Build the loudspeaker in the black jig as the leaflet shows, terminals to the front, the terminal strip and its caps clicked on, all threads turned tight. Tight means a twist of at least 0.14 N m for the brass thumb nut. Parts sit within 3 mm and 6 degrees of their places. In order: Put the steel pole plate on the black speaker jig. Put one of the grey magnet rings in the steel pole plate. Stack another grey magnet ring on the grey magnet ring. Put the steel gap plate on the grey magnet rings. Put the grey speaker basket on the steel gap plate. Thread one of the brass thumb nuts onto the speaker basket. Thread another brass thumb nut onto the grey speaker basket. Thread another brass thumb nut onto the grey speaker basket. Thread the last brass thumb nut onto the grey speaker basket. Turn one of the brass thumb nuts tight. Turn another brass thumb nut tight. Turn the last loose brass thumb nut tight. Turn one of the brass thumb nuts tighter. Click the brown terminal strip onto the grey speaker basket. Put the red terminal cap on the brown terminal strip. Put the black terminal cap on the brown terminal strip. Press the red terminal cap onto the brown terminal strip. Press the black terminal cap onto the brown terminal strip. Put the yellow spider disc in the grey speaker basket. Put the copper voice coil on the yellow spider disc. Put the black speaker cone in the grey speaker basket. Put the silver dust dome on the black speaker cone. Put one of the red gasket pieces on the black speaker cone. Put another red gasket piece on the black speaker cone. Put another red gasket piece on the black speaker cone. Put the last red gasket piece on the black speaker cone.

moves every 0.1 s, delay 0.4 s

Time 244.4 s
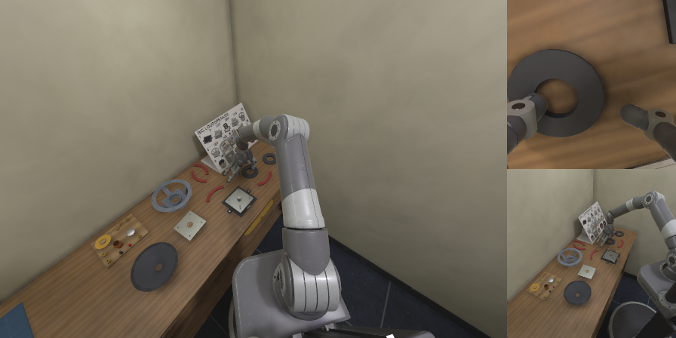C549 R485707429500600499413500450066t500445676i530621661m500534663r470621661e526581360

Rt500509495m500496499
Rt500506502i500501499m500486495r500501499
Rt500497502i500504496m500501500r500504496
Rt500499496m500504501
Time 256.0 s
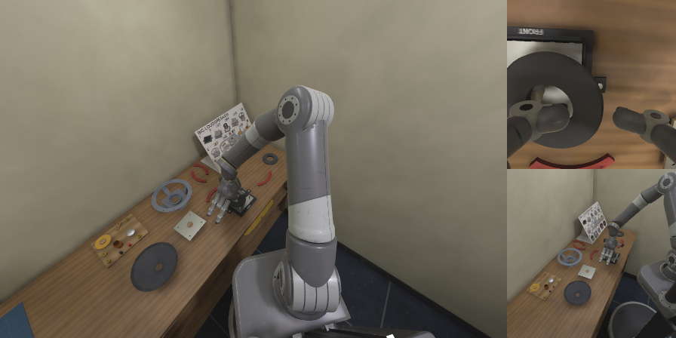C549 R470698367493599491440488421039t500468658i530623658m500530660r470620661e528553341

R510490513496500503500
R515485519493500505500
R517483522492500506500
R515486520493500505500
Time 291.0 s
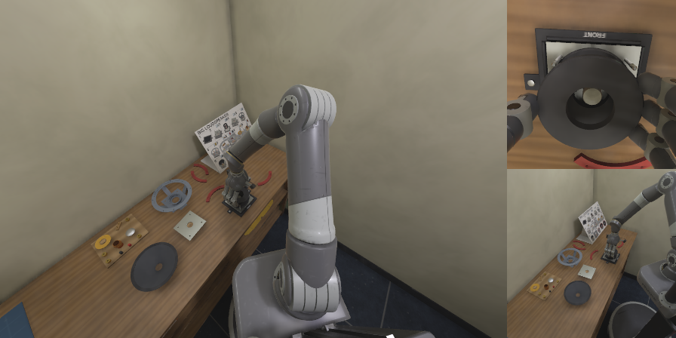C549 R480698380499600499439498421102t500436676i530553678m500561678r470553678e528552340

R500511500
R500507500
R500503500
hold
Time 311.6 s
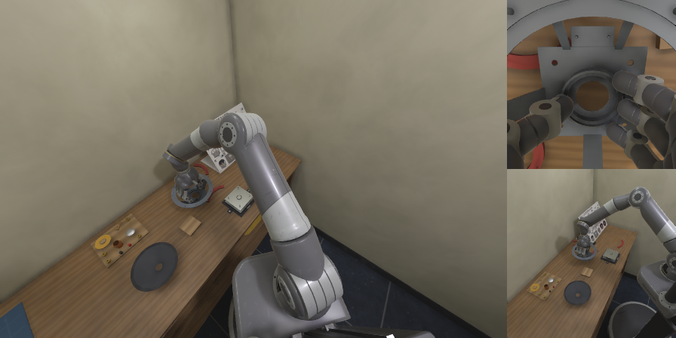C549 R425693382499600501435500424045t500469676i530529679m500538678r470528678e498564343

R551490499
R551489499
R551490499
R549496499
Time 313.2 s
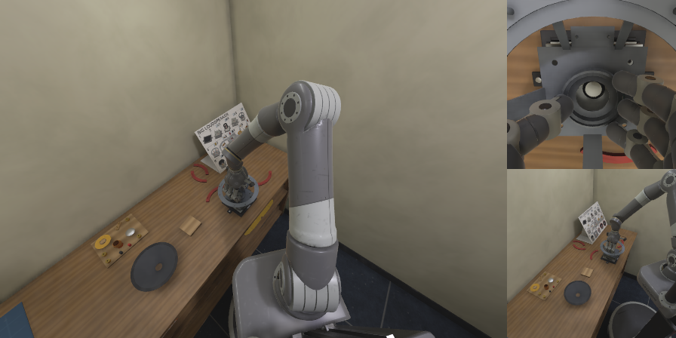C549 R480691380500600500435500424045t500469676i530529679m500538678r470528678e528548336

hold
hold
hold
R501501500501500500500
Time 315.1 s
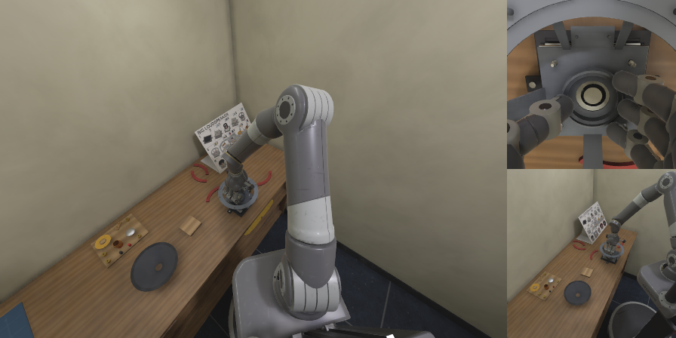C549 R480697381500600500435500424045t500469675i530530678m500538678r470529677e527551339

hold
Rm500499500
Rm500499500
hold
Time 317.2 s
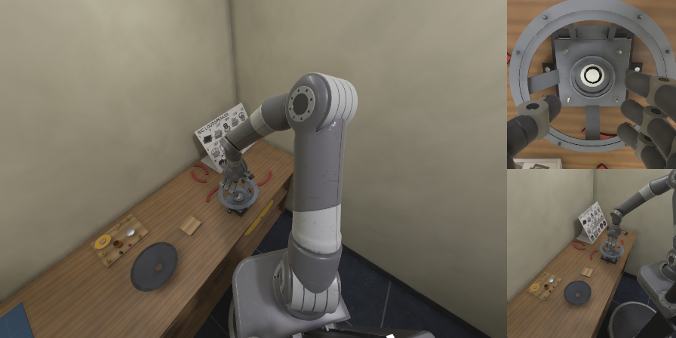C549 R480678380500600500435500424061t500457675i530541678m500541678r470540678e531542329

Rt500526505i500492504m500492504r500492504
Rt500552501i500481510m500481510r500481510
Rt500572489i500475509m500475509r500475509
Rt500566480i500478505m500478505r500478505
Rt500546478
R500500500t500533479i500492500m500481498r500494500
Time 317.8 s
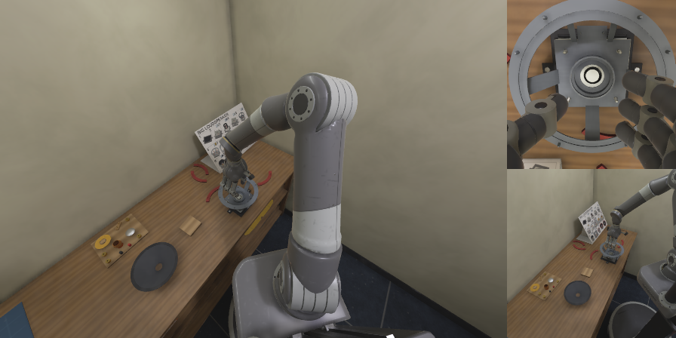C549 R480678380500600500435500424019t500489681i530531686m500531686r470531687e531542329

Rt500520486i500482495m500472496r500484496
Rt500515487i500437457m500416455r500435454
Rt500499492i500430385m500405380r500429379
Rt500491489i500491351m500452338r500494346
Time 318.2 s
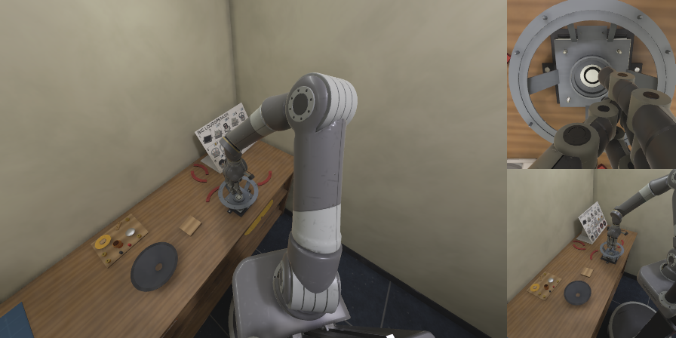C549 R480678380500600500435500424000t500522675i530513689m500537692r470513689e531542329

Rt500492486i500540386m500471338r500545385
Rt500503485
Rt500504492m500488343
Rt500506493m500494346
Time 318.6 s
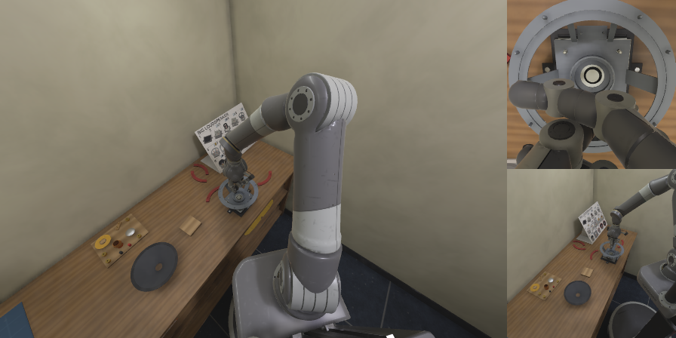C549 R480678380500600500435500424000t500504677i530441576m500516687r470441571e530542329

Rm500497347
Rt500498495m500462376
Rt500503494m500456435
Rt500508495m500498494
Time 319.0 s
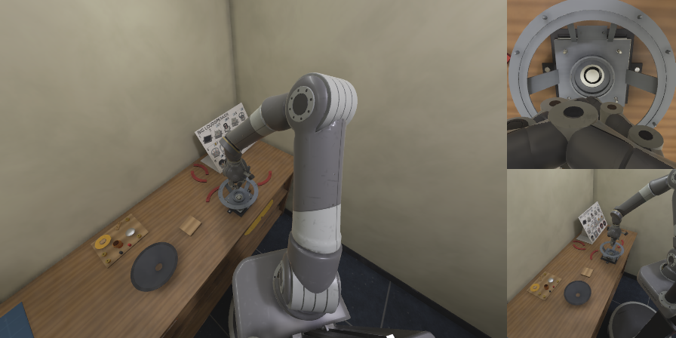C549 R480678380500600500435500424000t500485670i530451555m500498679r470450552e530542329

Rt500513496m500511502
Rt500512499m500510501
Rt500507500m500510500
Rt500504502m500509500
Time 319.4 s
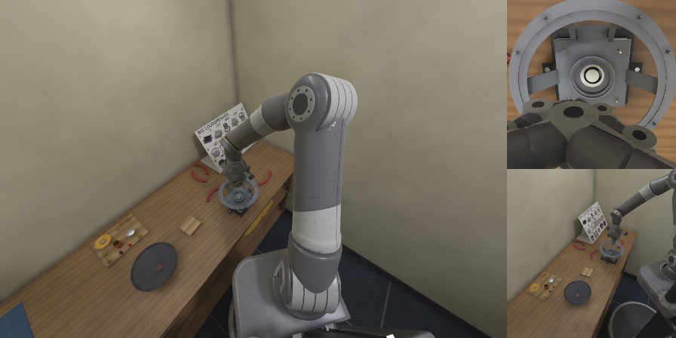C549 R480678380500600500435500424000t500479664i530451555m500495674r470450552e530542329

Rm500510500
Rt500501502m500511501
Rm500512501
Rm500513502
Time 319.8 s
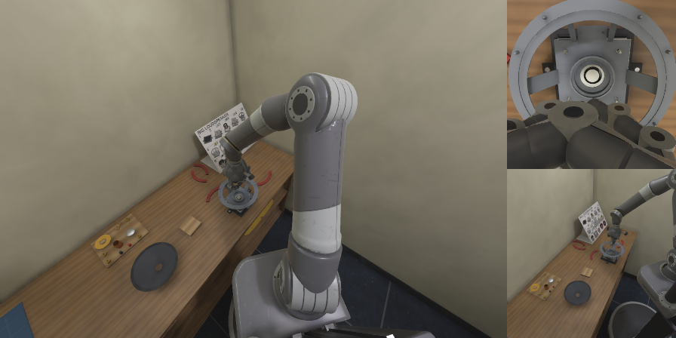C549 R480678380500600500435500424000t500487664i530451555m500507676r470450552e530542329

Rm500512501
Rm500513501
R494500497500500501500t500501500m500510501
R482500492500501502500
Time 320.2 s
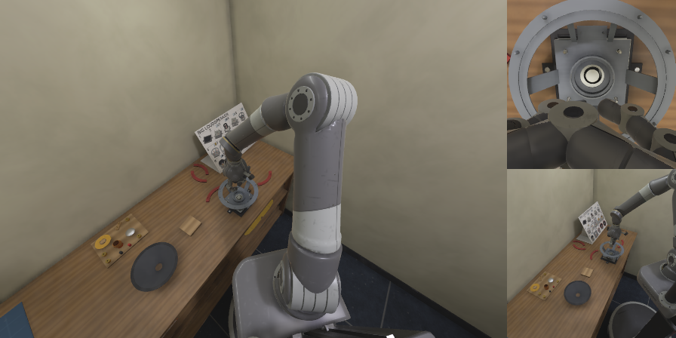C549 R480678380500600500435500424009t500488666i530451555m500521677r470450552e530542329

R470500487501501504500m500503500e493500501
R460500482501501505500e491500501
R455500480501501506500
R452500479502501507500
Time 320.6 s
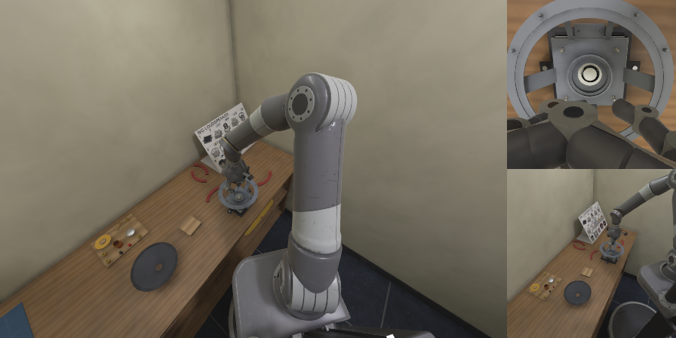C549 R476678379499600500435499424021t500489666i530451555m500533678r470450552e529542329

R452500479502501507500
R453499479501501507500
R454499480501501507500
R453500480501501507500
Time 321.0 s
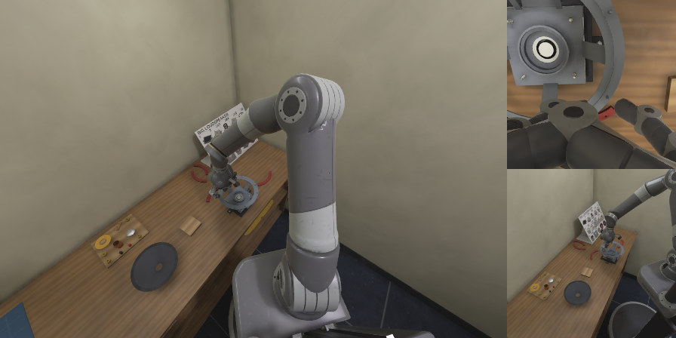C549 R457678371490599502434495425022t500489666i530451555m500534678r470450552e524542329

R453500479501501507500
R453500479501501508500
R453500480501501508500
R453500480501501507500
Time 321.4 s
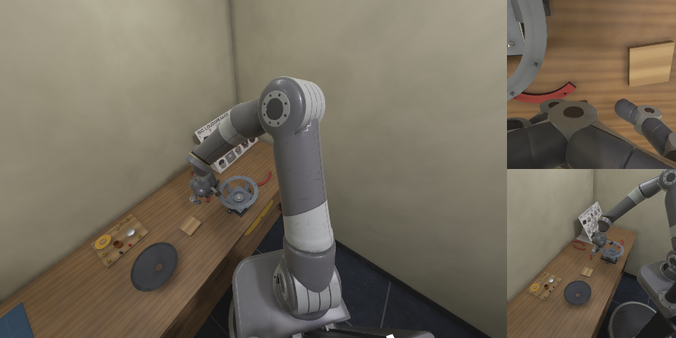C549 R436678362481598504433490426022t500489666i530451555m500534678r470450552e515543329

R453501479501501507500
R453503479502501507500
R454505480502501507500
R454507480501501507500
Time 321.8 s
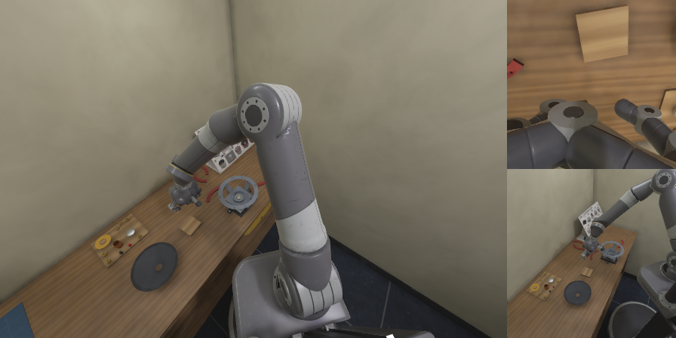C549 R414678353471596506433484427022t500489666i530451555m500534678r470450552e504545327

R455511480501501507500
R456515481501501507500
R457519482502501507500
R459524483502501507500
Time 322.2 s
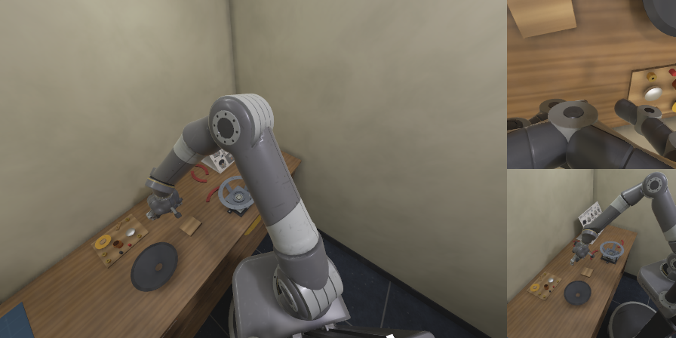C549 R391681343461592508434478428022t500489666i530451555m500534678r470450552e490549324

R462528483501501506500
R466532486501501506500
R475532490501501505500
R487528495
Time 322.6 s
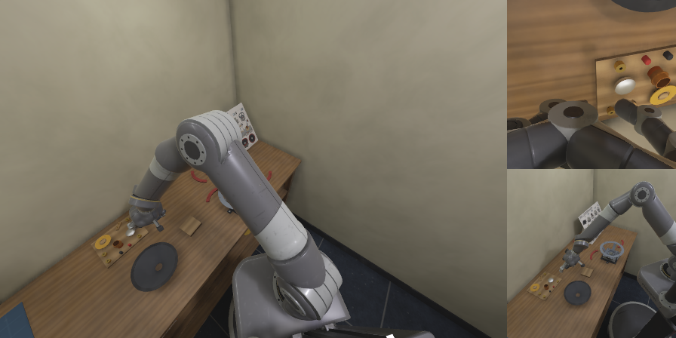C549 R374689336454588510435474428022t500489666i530451555m500534678r470450552e474557317

R496519500
R501509502
hold
hold
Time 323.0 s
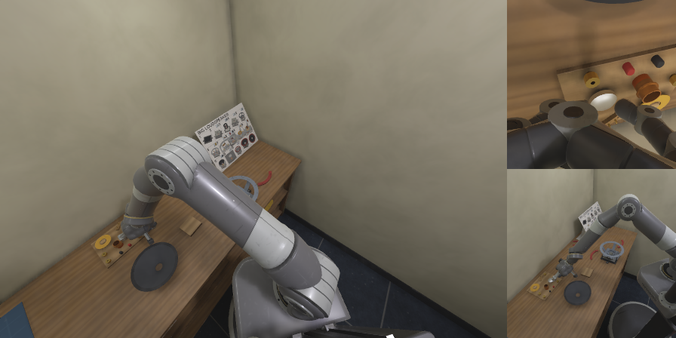C549 R363702331449585510436470429022t500489666i530451555m500534678r470450552e460567311

hold
hold
hold
R500505499501500500500t500499499
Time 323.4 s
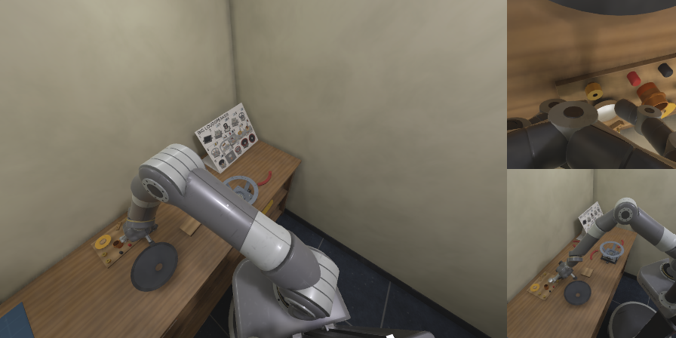C549 R362705331449585511436470429022t500489666i530451555m500534678r470450552e458569310

R500511499
R500512499t500500499
R501509501
R500504500t500501499
hold
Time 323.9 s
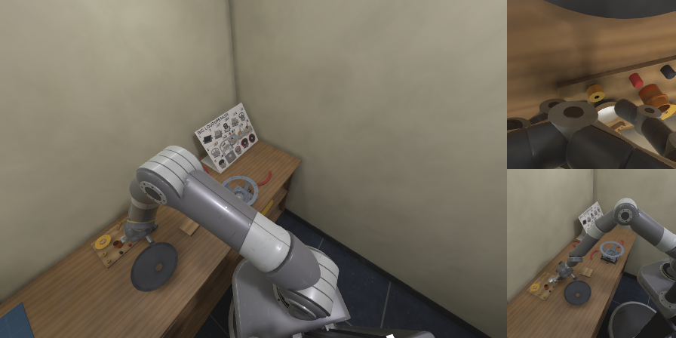C549 R363708331449585511436471429023t500488665i530451555m500534678r470450552e457570308

R500500500t500501499
Rt500501499
hold
Rm500498501
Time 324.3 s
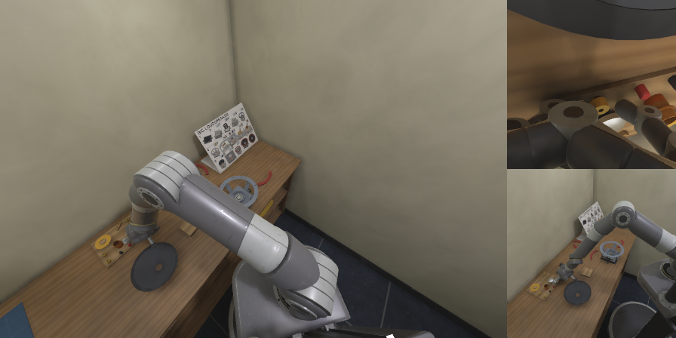C549 R362709331449585511436471429022t500489665i530451555m500534678r470450552e455572307

Rm500495499
Rm500495499
Rm500495499
Rm500495499
Rm500495499
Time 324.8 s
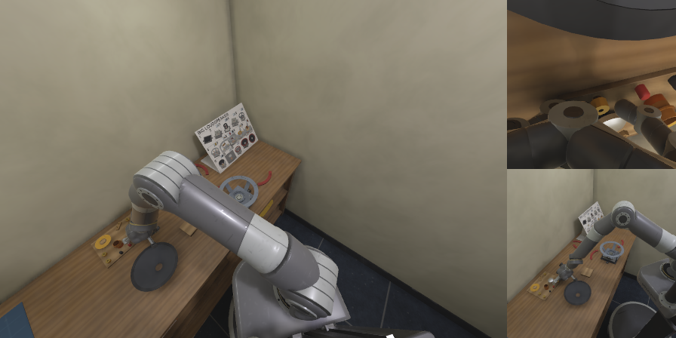C549 R363709331449585512436471429019t500490664i530451555m500533678r470450552e455572307

Rm500495499
Rm500495499
Rt500500499
hold
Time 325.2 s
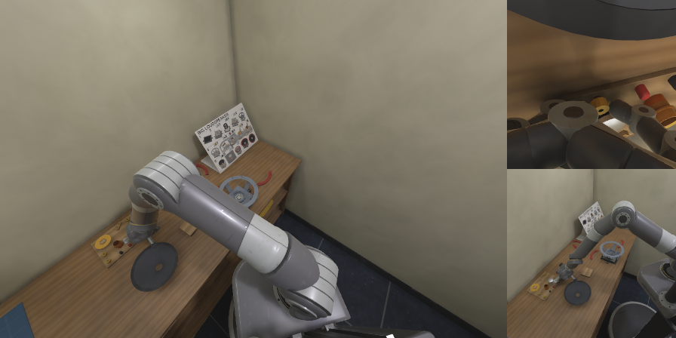C549 R363709331449585512436471429013t500490664i530451555m500527677r470450552e455572307

hold
R501488500
R503475501498503500500t500502499
R514466506490513499500t500503498
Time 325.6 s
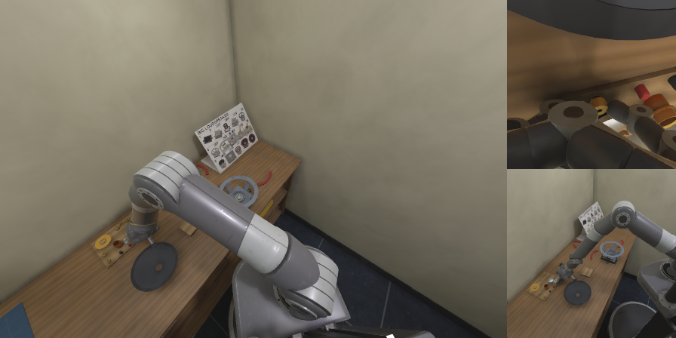C549 R363709331449585512436471429012t500489664i530451555m500525677r470450552e455572307

R526465511482522498500
R532465515478528497500
R535469515476531496500
R535473513476532495500
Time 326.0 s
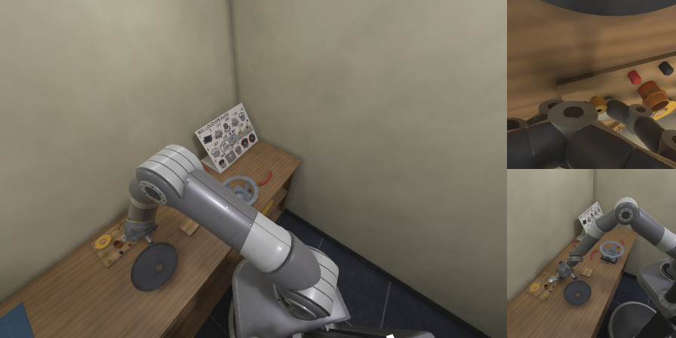C549 R365701332450586511430467437012t500489663i530451555m500525677r470450552e462565311

R535477514477533494500
R535481515478533493500
R535483515479533492500
R535486515480533491500
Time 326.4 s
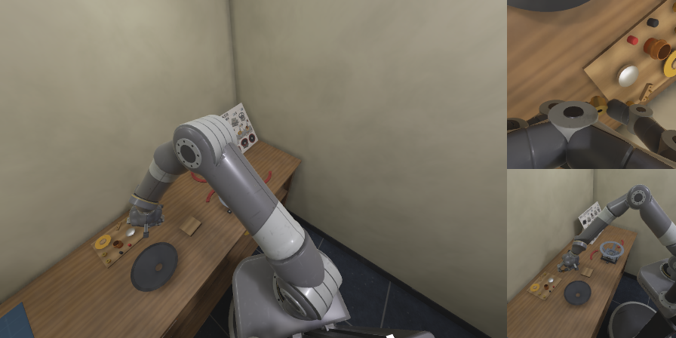C549 R382686338458591502409458495012t500490663i530451555m500525677r470450552e479556322

R535489515480534491500
R535492515481535490500
R535494515482535489500
R535496515483534488500
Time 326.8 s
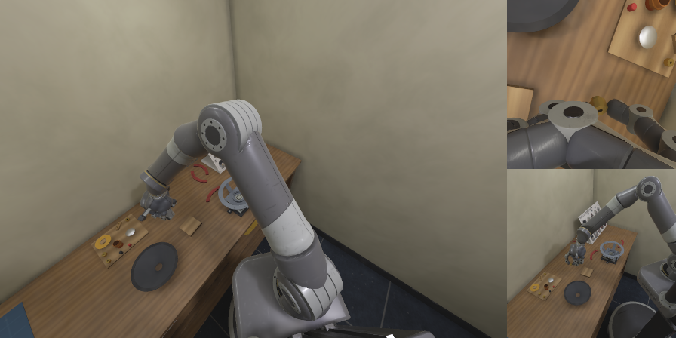C549 R397679345467594493417475550012t500490663i530451555m500525677r470450552e490550324

R535498515484534487500
R535499516486535486500
R535500516487535485500
R535500515487534484500
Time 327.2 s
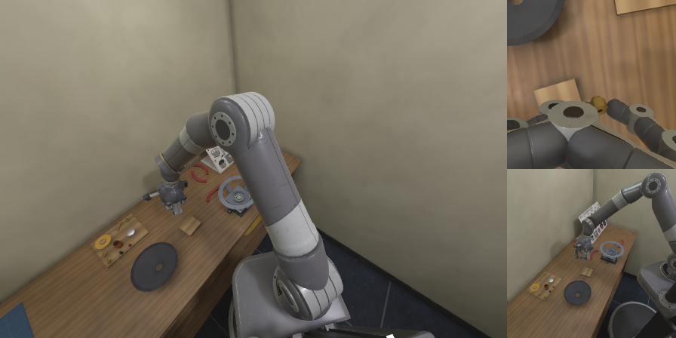C549 R413676351476595482454505588012t500490663i530451555m500525677r470450552e495547324

R535501515488534484500
R534501515489534483500
R534500514490534482500
R535500514491533481500
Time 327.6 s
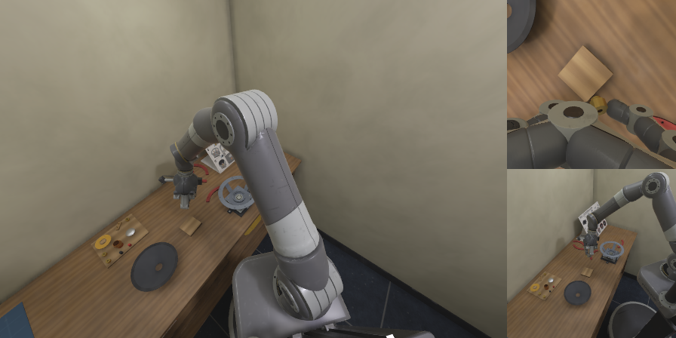C549 R427676356484595475501526597012t500490663i530451555m500525677r470450552e495547324

R535501515492533481500
R535501515492533480500
R534500515493533479500
R534501514494532478500
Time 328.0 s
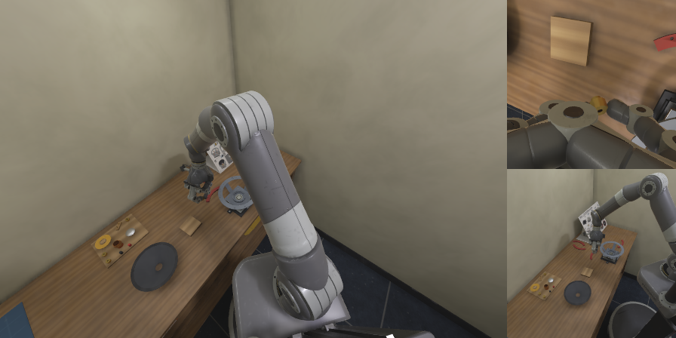C549 R442676363493594466556532576012t500490663i530451555m500525677r470450552e493549325

R534501514495532477500
R535501515496531476500
R535501515497531476500
R535503514498531476500
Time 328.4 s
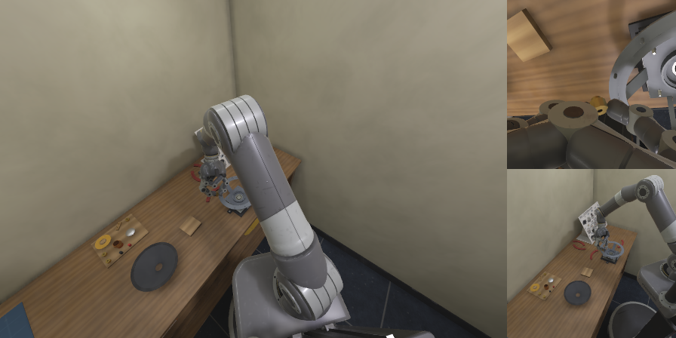C549 R457676369502590457593514534012t500490663i530451555m500525677r470450552e490553329

R533508513498528476500
R522523506499518483500
R510536497499508492500
R503535486500503497500
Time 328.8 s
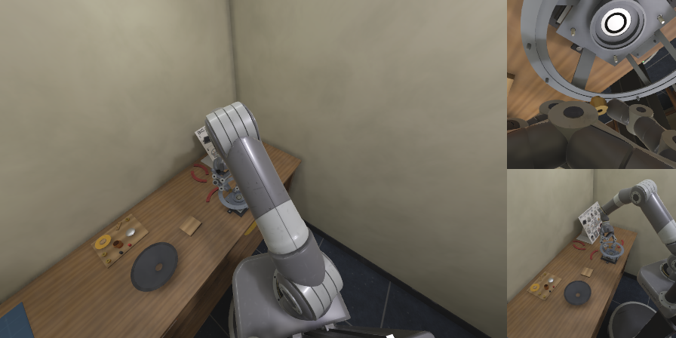C549 R473677375511585449597480487012t500490663i530451555m500525677r470450552e487560333

R501527479
R500521479
R499518485
R499511493
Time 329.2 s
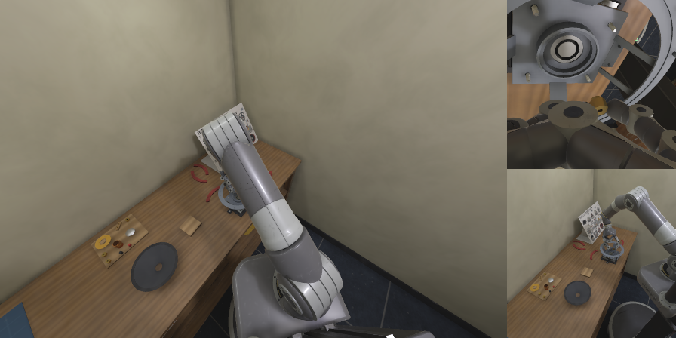C549 R480689374515582445588464470012t500490663i530451555m500525677r470450552e482569337

R500503498
hold
hold
hold
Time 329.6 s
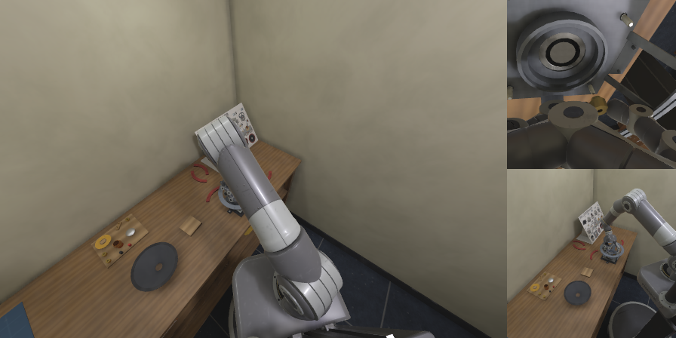C549 R479697367515582445588464470012t500490663i530451555m500525677r470450552e480570336

R500502501
R500504502
R500504501
R500502499
R500501498
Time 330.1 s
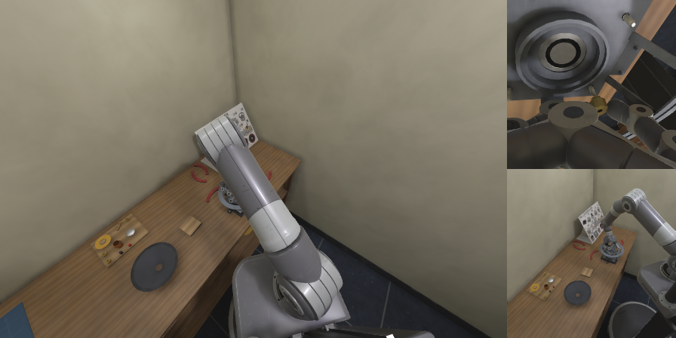C549 R479697367515583446588464470012t500490663i530451555m500525677r470450552e480570336

R500501498
R500503499
R500503500
R500502501
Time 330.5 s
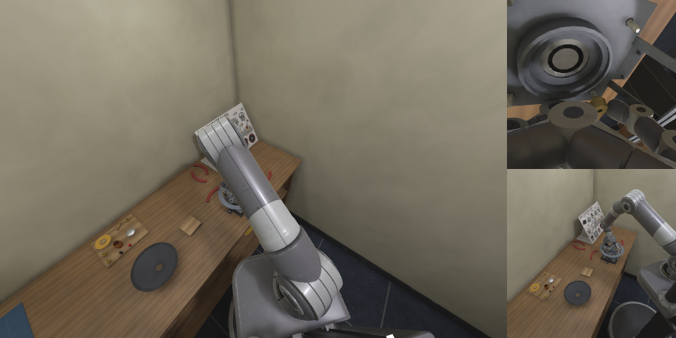C549 R479698367515583446588464470012t500490663i530451555m500525677r470450552e480571337

hold
hold
hold
Rt500500502i500500499m500502499r500500499
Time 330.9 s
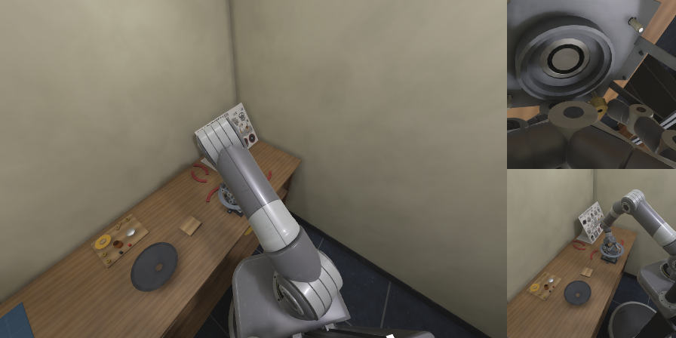C549 R479699367515583446588464470012t500490663i530451555m500525677r470450552e479571337

hold
Rt500501502
Rt500500501m500503500
Rm500504501
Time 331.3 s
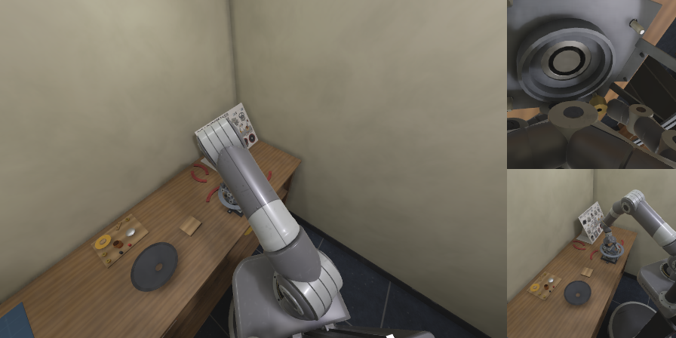C549 R479699367515583446588464470011t500490662i530451556m500525677r470450553e479571337

Rt500500499m500505501
Rm500503501
Rm500502501
hold
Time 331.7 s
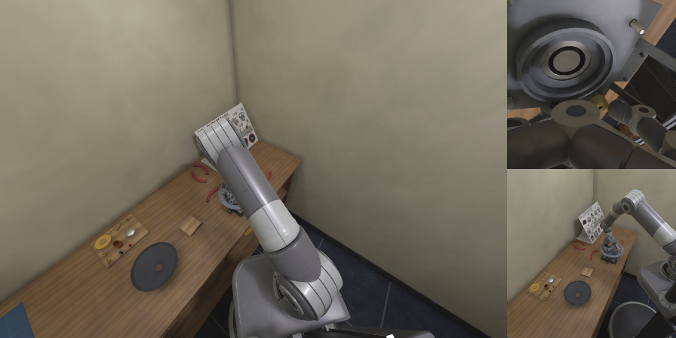C549 R479699367515583446588464470015t500490665i530448558m500529676r470447556e479571337

hold
R500492505t500498503m500503502
R499484511
R500476520
R500471524500499501500m500499500
R494464517500496503500m500498499
